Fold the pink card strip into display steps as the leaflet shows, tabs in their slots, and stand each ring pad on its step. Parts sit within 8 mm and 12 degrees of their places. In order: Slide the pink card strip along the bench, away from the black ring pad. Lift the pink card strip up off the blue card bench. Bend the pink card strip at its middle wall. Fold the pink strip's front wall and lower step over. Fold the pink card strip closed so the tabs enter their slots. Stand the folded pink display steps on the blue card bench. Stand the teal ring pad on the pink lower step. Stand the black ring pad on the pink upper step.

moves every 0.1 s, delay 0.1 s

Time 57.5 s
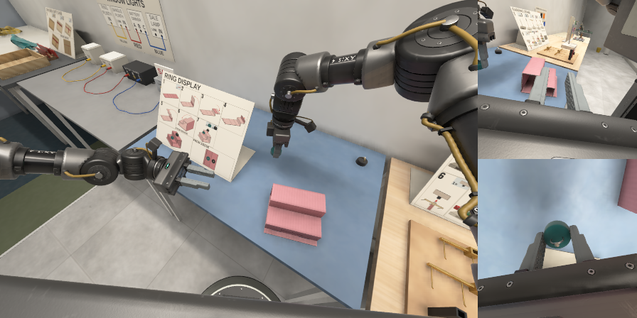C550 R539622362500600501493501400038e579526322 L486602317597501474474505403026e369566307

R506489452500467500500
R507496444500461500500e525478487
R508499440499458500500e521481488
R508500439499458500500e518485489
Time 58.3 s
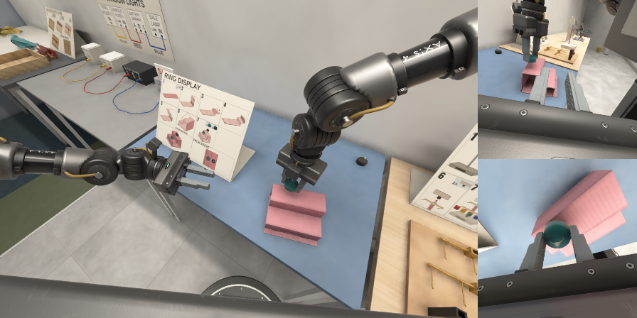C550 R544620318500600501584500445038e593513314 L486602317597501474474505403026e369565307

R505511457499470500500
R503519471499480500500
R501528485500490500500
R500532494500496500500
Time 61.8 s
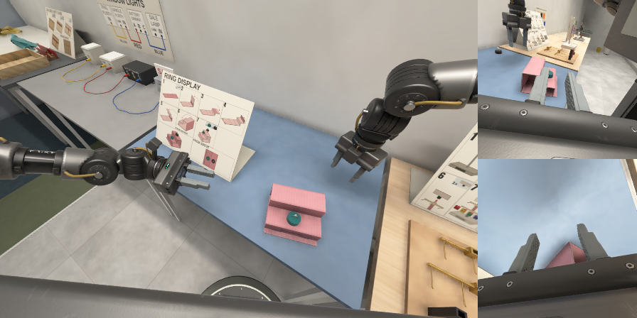C550 R593622341499600500546500411060e630527299 L486602317597501474474505403026e369565307

R553501541500526499500
R552501541501526499500
R551501541501526499500
R549502539501525499500
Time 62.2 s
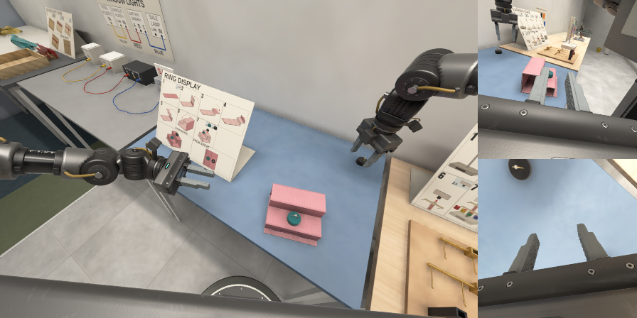C550 R613622356499600500512500401060e629532301 L486602317597501474474505403026e369565307

R543509534501522499500
R533517527501518499500
R520527518500511499500
R510533510500505499500
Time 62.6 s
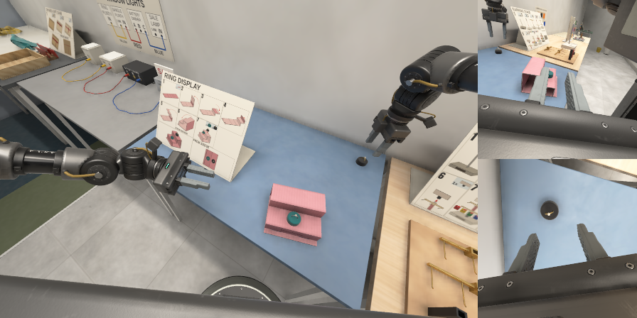C550 R630626368499600500483500401060e622541309 L486602317597501474474505403026e369565306

R502531504e497529507
R500522502501500499500e502520502
R500511501
hold
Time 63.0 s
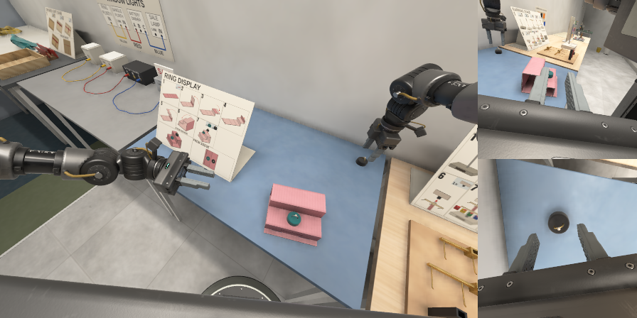C550 R631637370500600500481500402060e621548311 L486602317597501474474505403026e369565306

R499500500
hold
hold
R500505499500499500500
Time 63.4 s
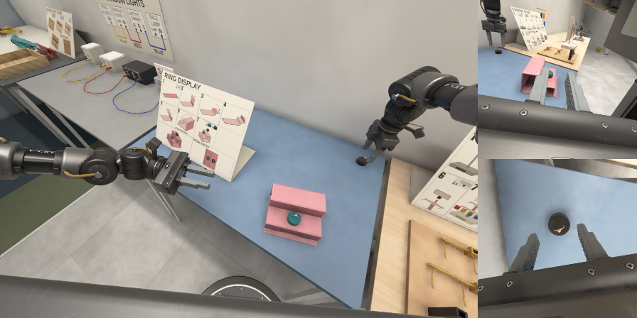C550 R631637370500600500481500402060e621548311 L486602317597501474474505403026e369565307

R499510498500498501497
R499518497500498501500
R499522498500498500500
R500521499
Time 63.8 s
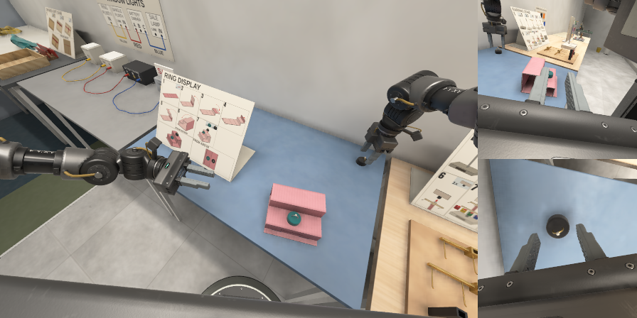C550 R631642369500600500483500401057e621552311 L486602317597501474474505403026e369565307

R499514500500499500500
R500507500
R499502500500500500497
R500500500500500500497
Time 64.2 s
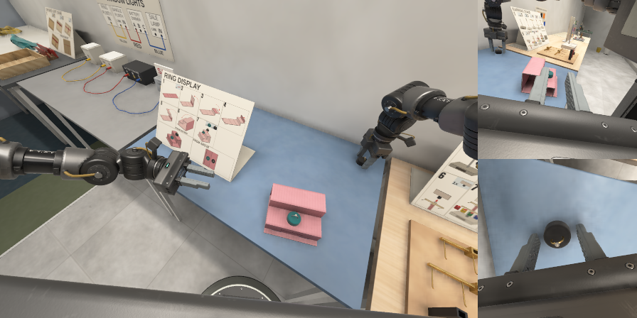C550 R631647369500600500484500401057e621555311 L486602317597501474474505403026e369565306

hold
R500500500500500500479
hold
hold
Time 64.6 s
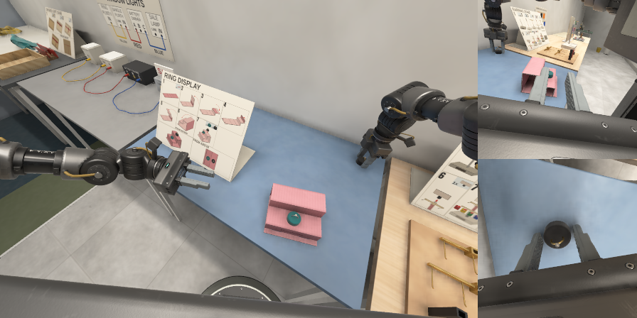C550 R630647369500600500484500401038e620555312 L486602317597501474474505403026e369565306

hold
hold
R500491499500500500494
R500480500
R500463500
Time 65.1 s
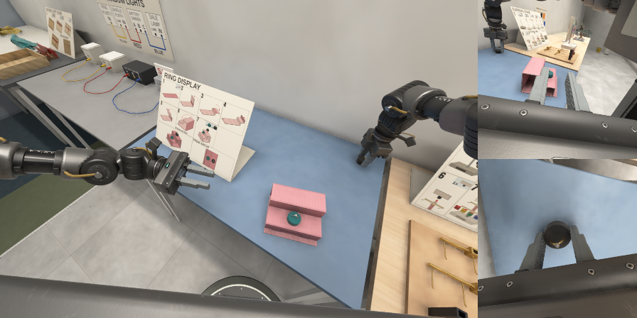C550 R630644369500600500484500401038e621553311 L486602317597501474474505403026e369565306

R499451499
R495446496500497500500
R489449493500494500500
R476464485499488500500
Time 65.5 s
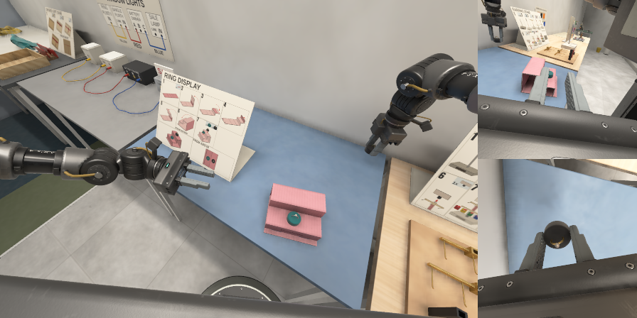C550 R629625368500600501488501401038e624540308 L486602317597501474474505403026e369565307

R463478477499481500500
R453490471499475500500e514480483
R448495468500473501500
R446498466499472501500
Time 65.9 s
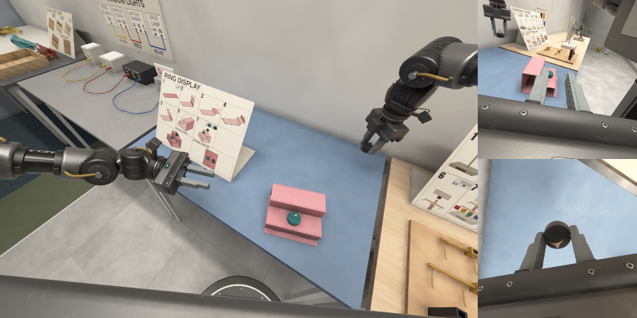C550 R612619358501600501518500402038e629532302 L486602317597501474474505403026e369565307

R445499466499472501500
R444498466499471501500
R445499466499472501500
R445499466499472501500e486491508
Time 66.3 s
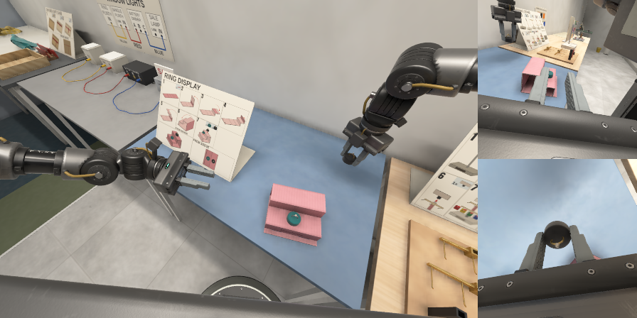C550 R590618345500600500553500415038e628529301 L486602317597501474474505403026e369565307

R445499466500471500500
R444499466500471500500
R444499466499472501500
R445500466499472501500
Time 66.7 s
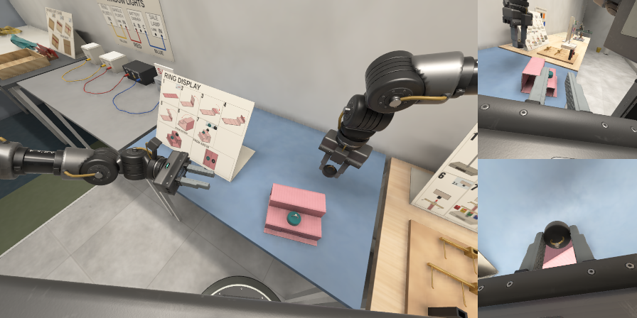C550 R569617332500600501582500442038e620526307 L486602317597501474474505403026e369565307

R448501468499473501500
R456507473499477500500e465497519
R467513480499483500500
R482518489499491500500
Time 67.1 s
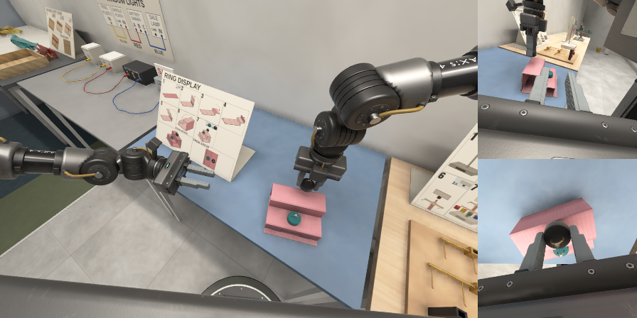C550 R552620321501600500596499470038e606525314 L486602317597501474474505403026e369565307

R492519495500496501500
R499515499
R500508499
R500503500
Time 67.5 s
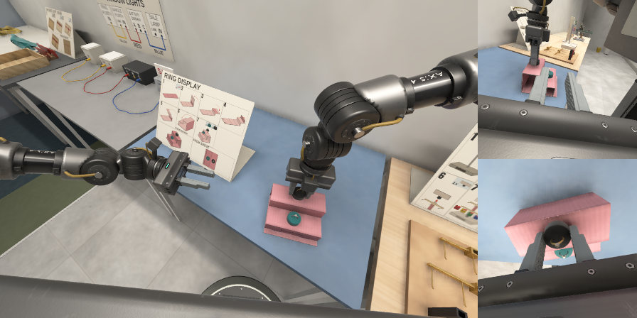C550 R549626320500600500597500474038e604530316 L486602317597501474474505403026e369565306

hold
hold
hold
hold
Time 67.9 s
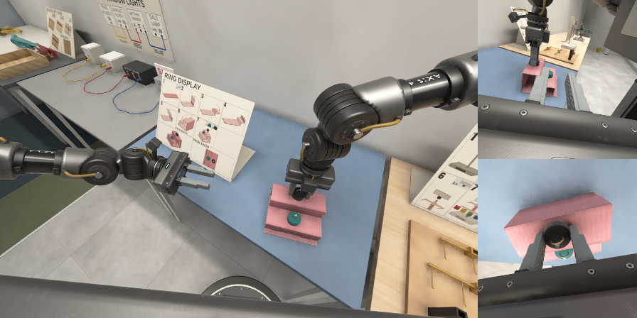C550 R549626320500600500597500474038e604530316 L486602317597501474474505403026e369565307

R500500500500500500519
hold
hold
hold
hold
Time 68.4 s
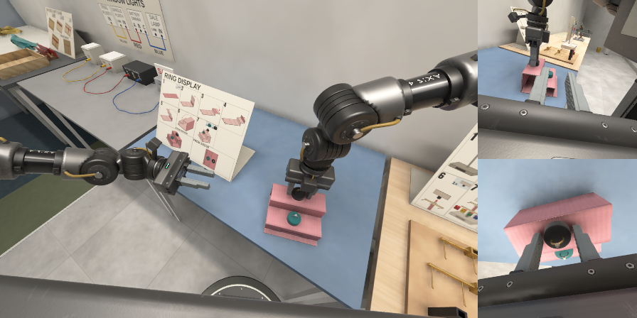C550 R549626320500600500597500474057e604530317 L486602317597501474474505403026e369565307

hold
R500496499
R500489499
R503479499500500500503
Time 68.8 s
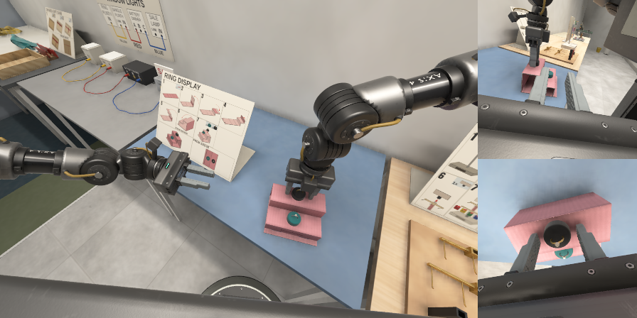C550 R549624320500600500597500474057e604529316 L486602317597501474474505403026e369565306

R507469498
R518465495
R533468491e534476472
R549476487e547483464
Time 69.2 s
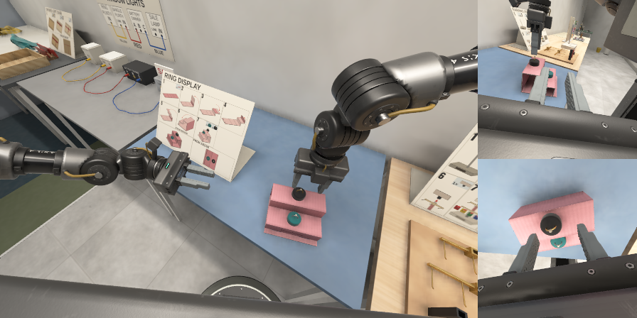C550 R556612318500600500597500474060e613520309 L486602317597501474474505403026e369565307

R560481485e555489456
R564484484e554489449
R562485483e551492445
R551487485e540498452
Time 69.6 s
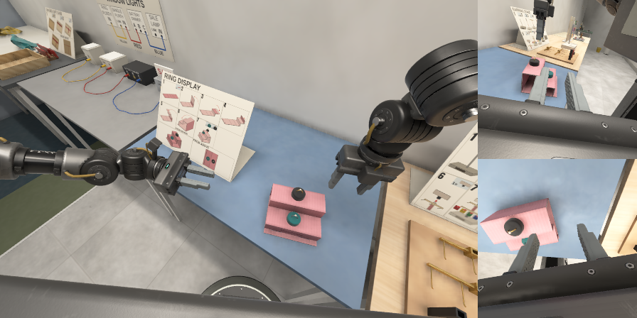C550 R579605312499600500596501474060e633516289 L486602317597501474474505403026e369566307

R537491489e528503466
R523495495
R510498499
hold
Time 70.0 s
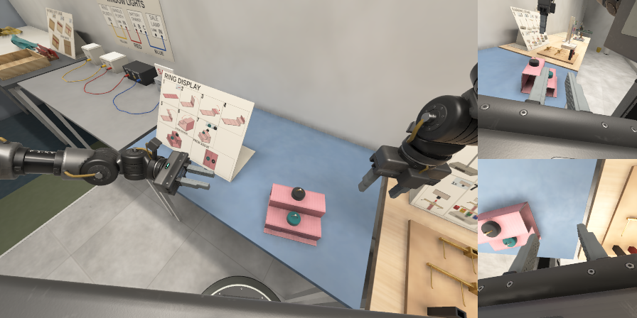C550 R590603309499600500596501474060e641517279 L486602317597501474474505403026e369566307

hold
hold
hold
hold
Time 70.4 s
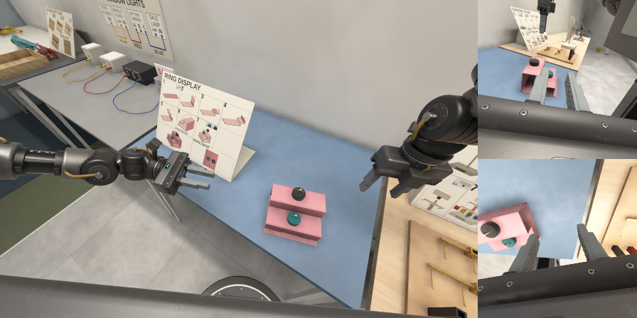C550 R590603309500600500596500474060e641517279 L486602317597501474474505403026e369566307

hold
hold
hold
hold
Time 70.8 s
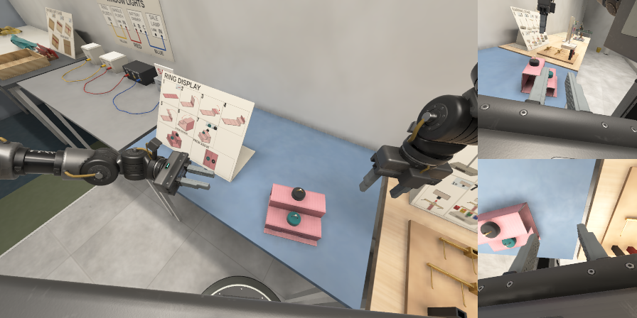C550 R590603309500600500596500474060e641517279 L486602317597501474474505403026e369566307

hold
hold
hold
hold
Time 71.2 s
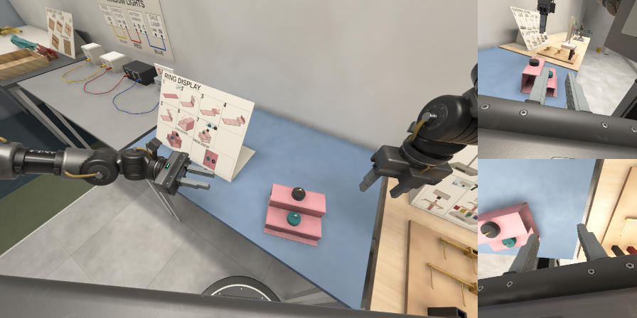C550 R590603309500600500596500474060e641517279 L486602317597501474474505403026e369566307

done
